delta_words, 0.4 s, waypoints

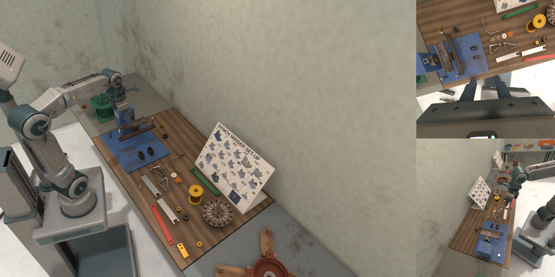R -314 830 1000, 16 98 8, 46 0 -89, 40. Base. Camera 2033, 6 68 73, 100 -9 0

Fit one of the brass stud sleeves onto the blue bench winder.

R right 78 down 38 near 84 tipaway 7 ccw 11 tipright 12
